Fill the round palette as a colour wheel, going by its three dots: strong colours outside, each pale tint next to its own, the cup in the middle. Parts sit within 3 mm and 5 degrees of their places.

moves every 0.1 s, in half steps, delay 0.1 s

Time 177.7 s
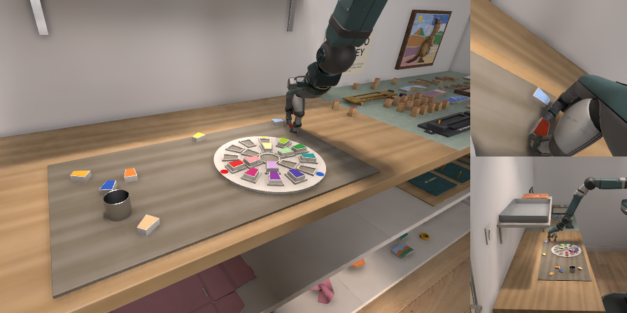C529 R545572437492600502486497599014t515525624i515566626m507544567e567444366

R511506496510566562500
R511508494519560564500
R509510492523554565500
R507510492524538555500
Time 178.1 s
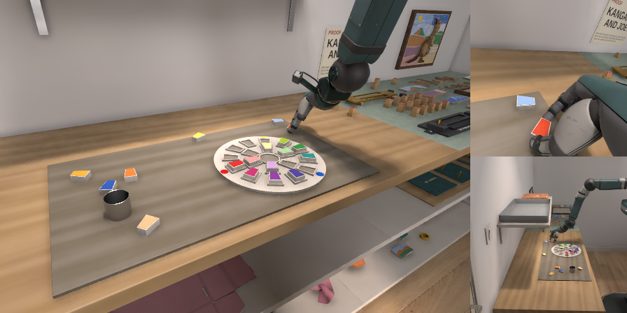C529 R545573437455587520534496594014t515525624i515566626m507544567e569448366

R505508494520524538500t500504499i501496499m500500499
R503504497513512519500t499501500i500499500
R500498500t500499500i500501500m500500501
R499486502t500497500i500503500m500500501
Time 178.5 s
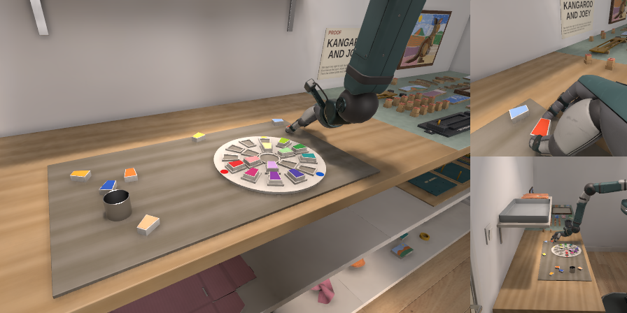C529 R546573436438567541553498584015t516525624i515567626m507544567e569456366

R499476502t500499500i500501500
R500474500495496493500t500499500i500501500
R499476502492492485500t500501500i500501500m500500502
R499478504485484471500m500499503
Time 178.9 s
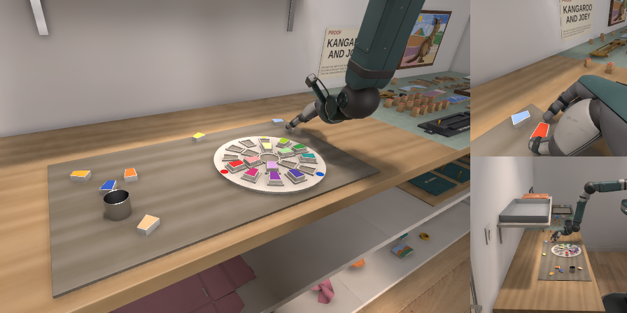C529 R546569436439568540553498585018t516523624i515569626m507544568e569452366

R498480506482474460500m500499504
R495482506479460448500t499501500
R493484505480448440500m499500502
R493486505484440439500m499500502
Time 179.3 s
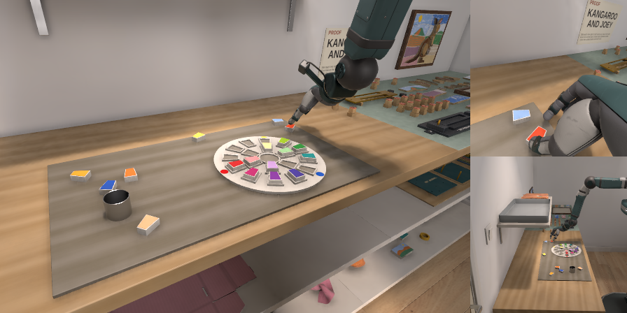C529 R546566437454586521535496594017t516524624i515570626m507542571e569442366

R493488502492434440500
R493492499500430442500m500501502
R493496496509426444500
R494500495518428446500
